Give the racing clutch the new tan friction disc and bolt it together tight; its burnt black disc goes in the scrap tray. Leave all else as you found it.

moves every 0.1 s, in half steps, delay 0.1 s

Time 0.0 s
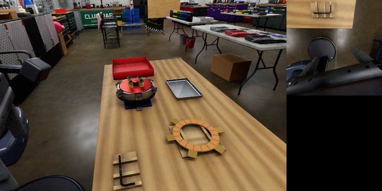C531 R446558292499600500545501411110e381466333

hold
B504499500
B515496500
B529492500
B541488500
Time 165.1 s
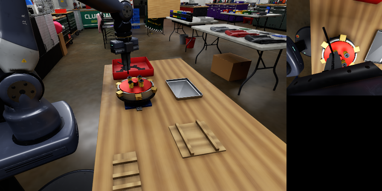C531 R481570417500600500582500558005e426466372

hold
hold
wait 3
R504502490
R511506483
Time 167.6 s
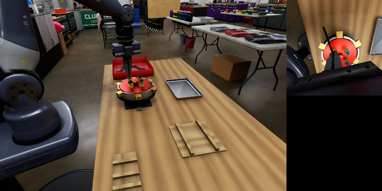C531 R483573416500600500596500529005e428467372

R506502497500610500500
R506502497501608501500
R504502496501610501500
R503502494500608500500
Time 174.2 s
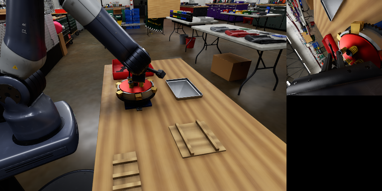C531 R497571415503550587488586451017e447472359

hold
R500500500
hold
hold
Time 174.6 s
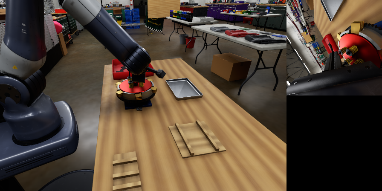C531 R497571415503550587488586451005e447472359

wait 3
R501500499
hold
hold
R499494499499500490500
R496486499498500482500
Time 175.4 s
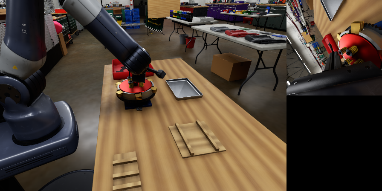C531 R497571415503550587489586451004e447473359

R497480500500500486500
R500478494500504497500
R504478467499520516500
R507484433500538534500
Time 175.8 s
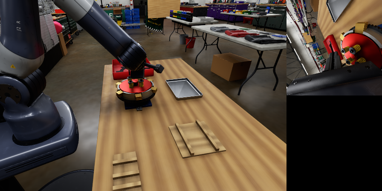C531 R497567413509550586492586450004e442470359

R506502405502556547500
R501522385503570557500
R492530377508578561500
R484530380510580561500
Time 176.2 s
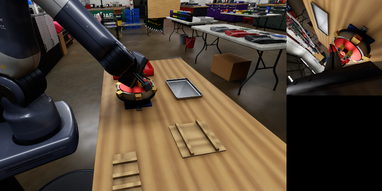C531 R498568391527556579441574468004e434467353

R475528386513580558500
R468526390517582554500
R461524394522586552500
R460520404523582548500
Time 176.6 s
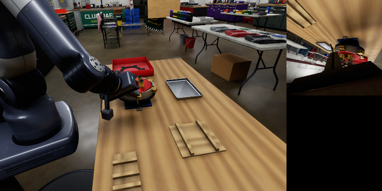C531 R492574367546563563412541523004e426465348

R455518408526584545500
R454514415529586542500
R458510423530588538500
R463508430531586534500
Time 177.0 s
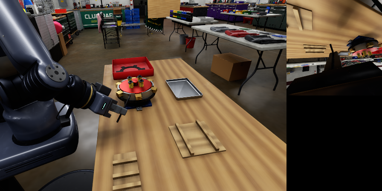C531 R483578347558569543438503579004e417464348

R470504434531582528500
R477502438531578525500
R485500441533576521500
R491498441533576518500
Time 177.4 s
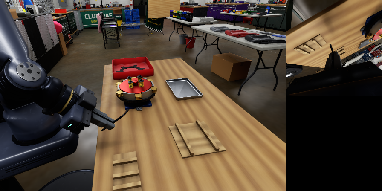C531 R477578333563575522497474596004e410463352

R500496441533574515500
R507500445533570512500
R511512449535566512500
R514526457538562512500
